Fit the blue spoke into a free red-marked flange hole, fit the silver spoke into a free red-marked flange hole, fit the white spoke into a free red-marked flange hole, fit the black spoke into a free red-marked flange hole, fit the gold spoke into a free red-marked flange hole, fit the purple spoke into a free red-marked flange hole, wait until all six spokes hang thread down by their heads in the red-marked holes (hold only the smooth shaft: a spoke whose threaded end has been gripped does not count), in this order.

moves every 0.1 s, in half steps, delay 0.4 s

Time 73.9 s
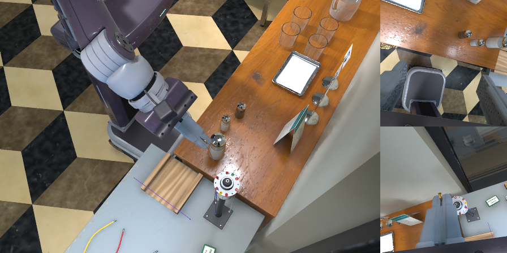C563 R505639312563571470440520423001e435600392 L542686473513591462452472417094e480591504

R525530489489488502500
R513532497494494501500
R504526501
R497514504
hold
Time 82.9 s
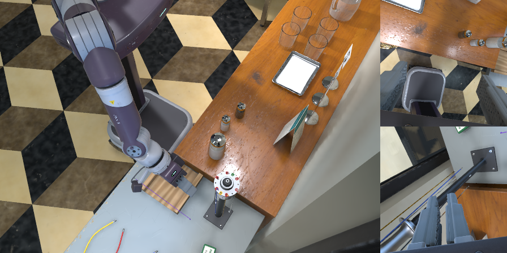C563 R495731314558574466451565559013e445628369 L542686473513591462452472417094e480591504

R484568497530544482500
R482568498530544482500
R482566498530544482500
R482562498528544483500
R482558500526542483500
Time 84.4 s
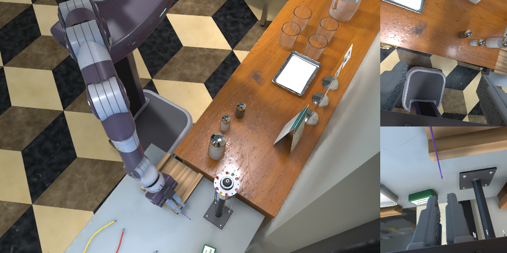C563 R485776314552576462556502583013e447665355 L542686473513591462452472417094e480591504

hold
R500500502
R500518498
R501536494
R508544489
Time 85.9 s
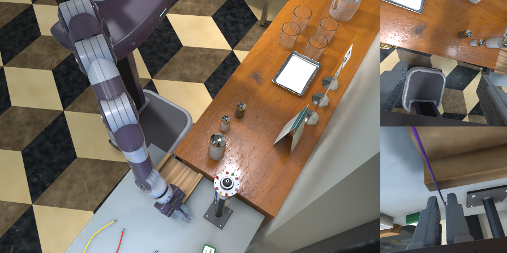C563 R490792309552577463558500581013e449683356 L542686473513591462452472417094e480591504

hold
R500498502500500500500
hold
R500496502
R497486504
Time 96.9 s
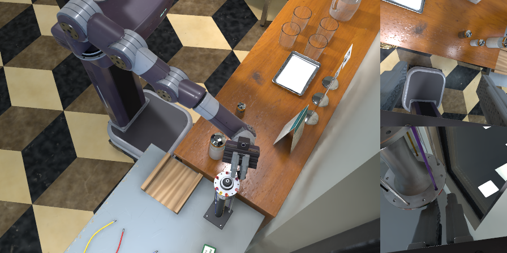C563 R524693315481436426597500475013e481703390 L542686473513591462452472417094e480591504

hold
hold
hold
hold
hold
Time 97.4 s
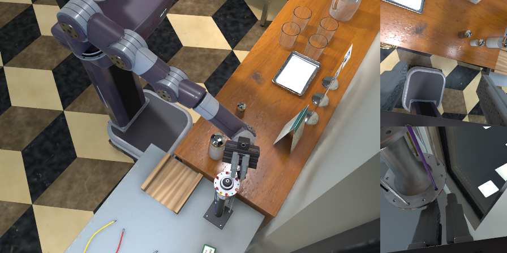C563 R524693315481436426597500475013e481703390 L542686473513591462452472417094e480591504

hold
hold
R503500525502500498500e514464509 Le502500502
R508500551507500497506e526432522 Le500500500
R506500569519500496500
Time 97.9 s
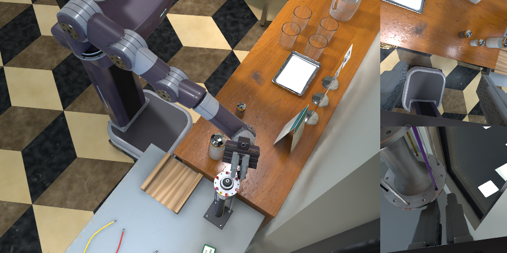C563 R524693315481436426597500475013e481703390 L542686473513591462452472417094e480591504

R503502576532500492515
R497504573543502488500
R493508564552502486522
R492510549554502484500
R492512539554504484521
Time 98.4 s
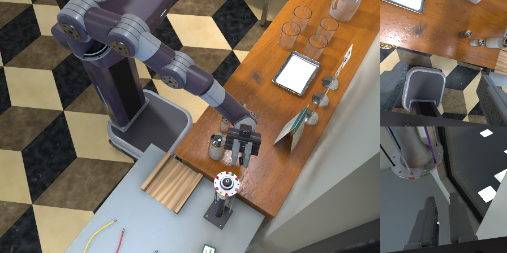C563 R526694326481444420597501476032e485691395 L542686473512592462452472417094e480592504

R492512527550504486500
R496512522546502487517
R497508516537500489500
R498506510530500492500
R497504504519502496500
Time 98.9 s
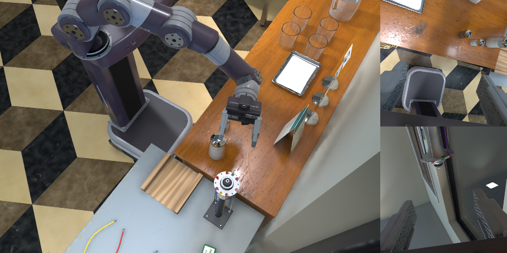C563 R526697340476487404597501476077e487663409 L542686474512591462452472417094e480592504

R496500501509502498500
hold
L498498500
hold
hold
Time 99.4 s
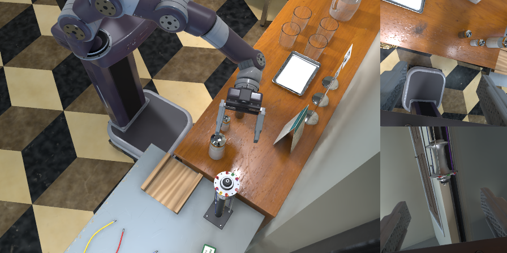C563 R526699343476514404597501476094e485651412 L542686474513591462452472417094e480592504

hold
R496498499
hold
hold
hold
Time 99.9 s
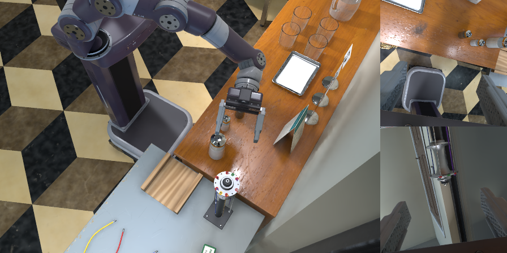C563 R525699343476514404597500475094e485650412 L542686474513591462452472417094e480592504

hold
hold
hold
hold
hold
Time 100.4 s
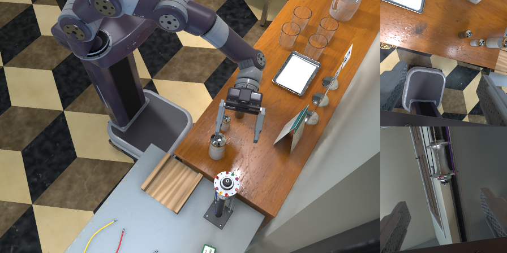C563 R525699343476514404597500475094e485650412 L542686474513591462452472417094e480592504

hold
hold
hold
hold
hold
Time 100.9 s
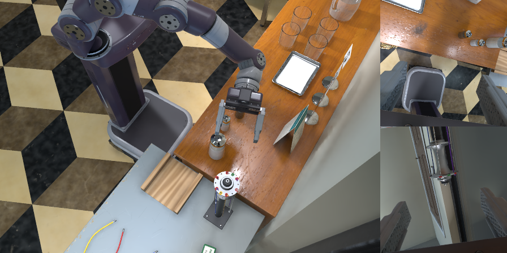C563 R525699343476514404597500475094e485650412 L542686474513591462452472417094e480592504

hold
hold
hold
hold
hold
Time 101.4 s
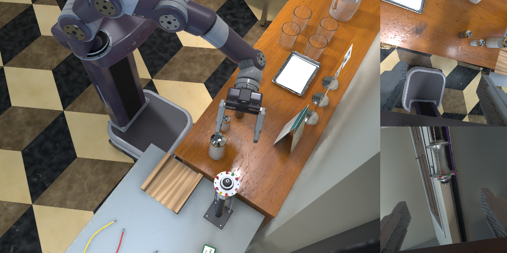C563 R525699343476514404597500475094e485650412 L542686474513591462452472417094e480592504

hold
hold
hold
hold
hold
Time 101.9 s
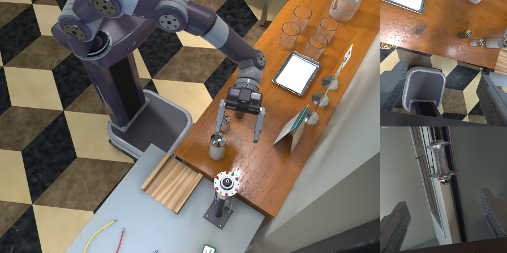C563 R525699343476514404597500475094e485650412 L542686474513591462452472417094e480592504

done
